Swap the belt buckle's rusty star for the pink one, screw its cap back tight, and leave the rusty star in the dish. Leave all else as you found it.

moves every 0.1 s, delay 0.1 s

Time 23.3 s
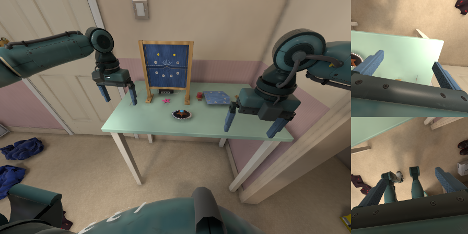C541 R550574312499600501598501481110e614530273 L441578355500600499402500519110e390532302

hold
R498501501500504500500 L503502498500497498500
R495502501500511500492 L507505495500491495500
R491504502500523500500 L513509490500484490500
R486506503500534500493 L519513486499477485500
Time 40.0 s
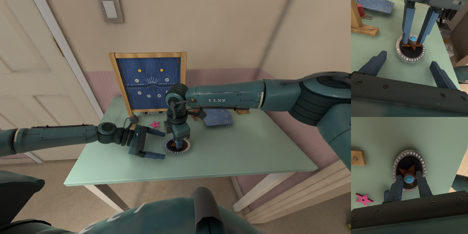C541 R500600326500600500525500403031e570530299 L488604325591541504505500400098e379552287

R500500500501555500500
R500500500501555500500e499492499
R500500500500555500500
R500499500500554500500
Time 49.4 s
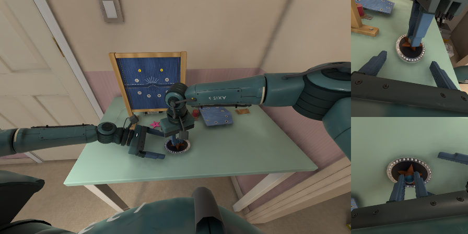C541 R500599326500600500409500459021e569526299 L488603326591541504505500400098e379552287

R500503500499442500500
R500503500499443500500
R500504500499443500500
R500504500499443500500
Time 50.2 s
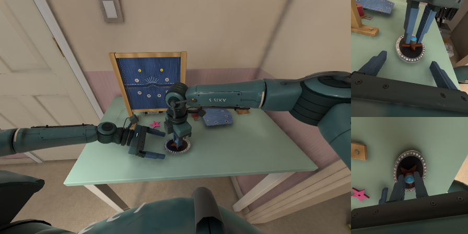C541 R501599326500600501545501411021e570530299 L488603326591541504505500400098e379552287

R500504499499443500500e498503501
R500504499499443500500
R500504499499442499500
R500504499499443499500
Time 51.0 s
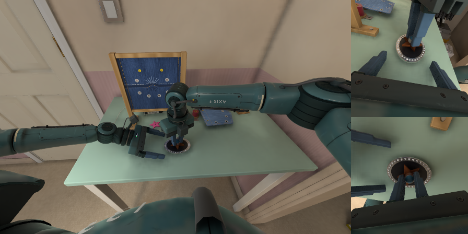C541 R500599326499600501581500558021e571533299 L488603326591541504505500400098e379552287

R500502499499475500510
R500502499500489500500
R500501499500496500500
R500500500
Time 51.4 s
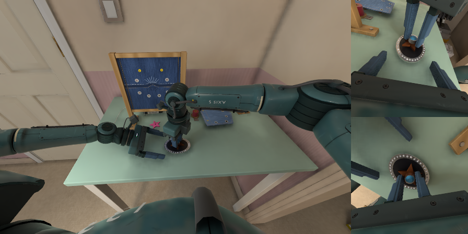C541 R500599326500600500551500586031e571534299 L488603325591541504505500400098e379552287

R500500500500502500500
R500500500500516500500
R500500500500531500500
R500500500500544500500
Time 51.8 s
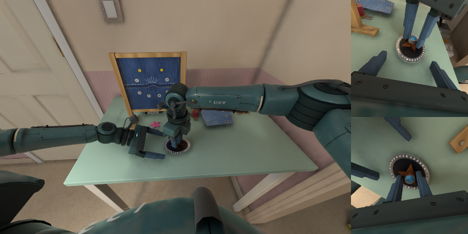C541 R500599326500600500558500582031e571534299 L488603325591541504505500400098e379552287

R500500500500551500500e498493500
R500499500500554500500
R500499501501555500500
R500500500501555500500
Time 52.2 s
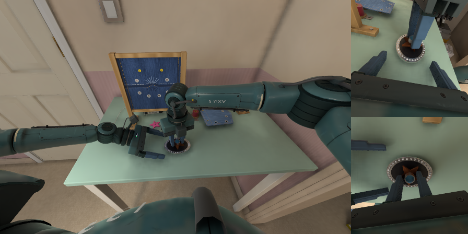C541 R500599326500600500596500526031e570532299 L488603325591541504505500400098e379552287

R500500500500555500500
R500500500500555500500
R500500500500555500500
R500500500500555500500
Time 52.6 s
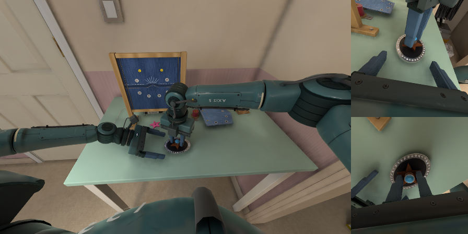C541 R500599326500600500586500450031e570531299 L488604325591541504505500400098e379552287

R500500500501555500500
R500500500501555499500
R500500500500554500500
R500500500500555500500
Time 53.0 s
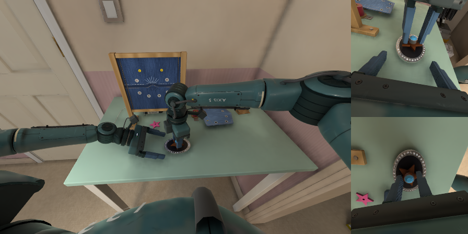C541 R500599326500600500525500403031e570530299 L488604325591541504505500400098e379552287

R501500500501555500500e499492499
R500500500501555500500
R500499500500555500500
R500500500500555500500
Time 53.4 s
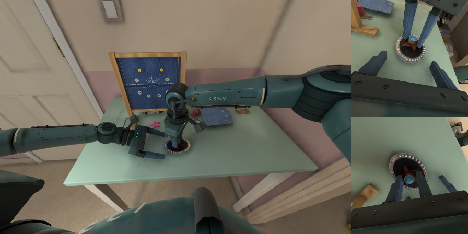C541 R501599326500600500458500409031e569527299 L488603325591541504505500400098e379552287

R500500500501555500500
R500500500501555500500
R500500500500555500500
R500500500500555500500
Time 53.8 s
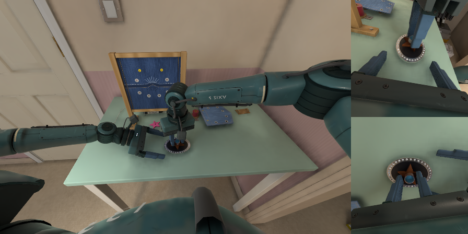C541 R500599326500600500403500475031e569525299 L488603325591541504505500400098e379552287

R500500500500552500500e495490499
R500500500500538500500
R500500501500522500500
R500500500500509500500
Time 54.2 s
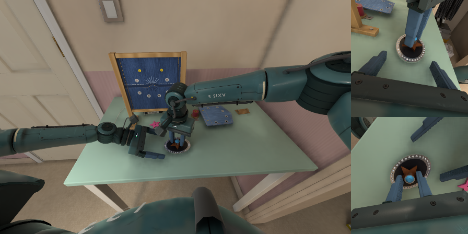C541 R500599326500600500410500543031e567522298 L488603325591541504505500400098e379552287

hold
hold
R500500500500500500469
hold
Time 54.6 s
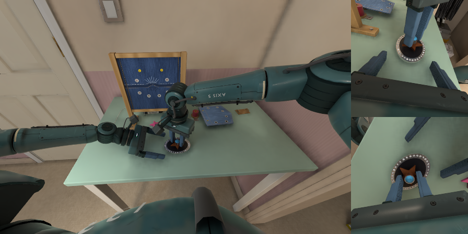C541 R500599326500600500414500551031e567521298 L488603325591541504505500400098e379552287

hold
hold
hold
hold
R500501500500491500500
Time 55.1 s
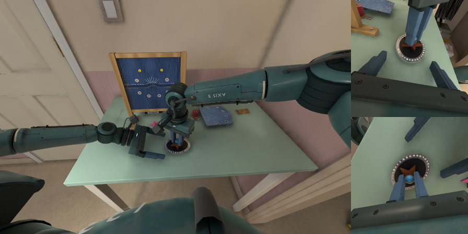C541 R500599326500600500414500551021e567521298 L488603325591541504505500400098e379552287

R500502500500481500500
R500503500500466500500
R500503500500452500500
R500503500500445500500
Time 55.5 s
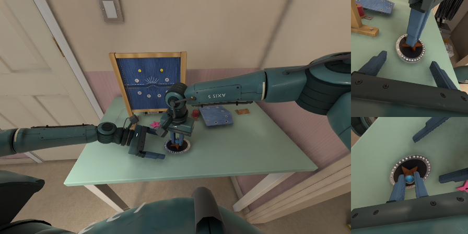C541 R500599326500600500406500534021e567523298 L488603326591541504505500400098e379552287

R500503500499443500500
R500503500499443500500
R500503500499443500500
R500503500500443500500
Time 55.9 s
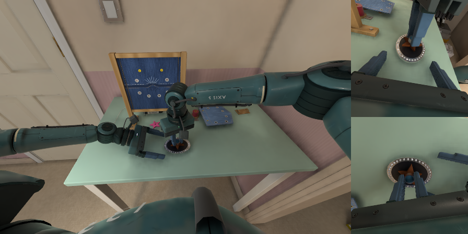C541 R500599326500600500414500450021e569526299 L488603326591541504505500400098e379552287

R500503500499443500500
R500503500499443500500
R500503500499443500500
R500503500499442500500
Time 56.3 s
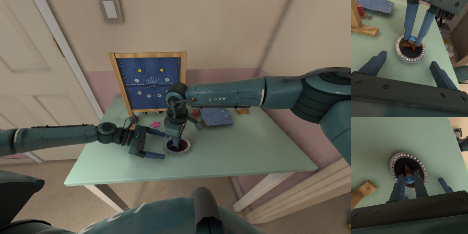C541 R501599326500600500476500403021e569528299 L488603326591541504505500400098e379552287

R500503500499443500500e501503500
R500503500499443500500
R500503500499443500500
R500503500499443500500
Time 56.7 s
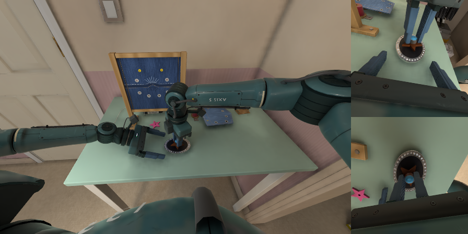C541 R501599326500600501555501416021e570530299 L488603326591541504505500400098e379552287

R500503499499443499500
R500503499499443499500
R500503499498443499500
R500503499498443499500
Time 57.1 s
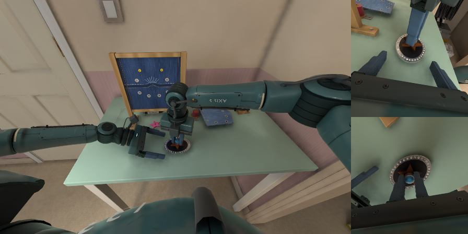C541 R500599326499600501598501482021e570532299 L488603325591541504505500400098e379552287

R500503499499443499500
R500503499499443500500
R500503499499445500500e500501500
R500502499499459499500
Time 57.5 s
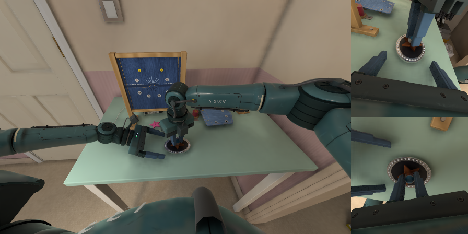C541 R500599326499600500581500559021e571533299 L488603326591541504505500400098e379552287

R500501499500476499510
R500501499500489500500
hold
hold
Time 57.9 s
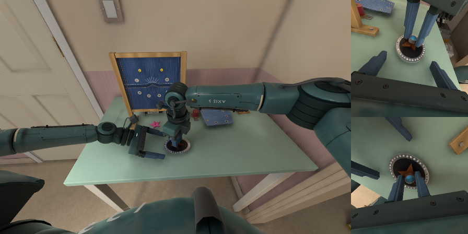C541 R500599326500600500551500586030e570533299 L488603325591541504505500400098e379552287

R500500500500503500500
R500500500500516500500
R500500500500531500500
R500500501500544500500
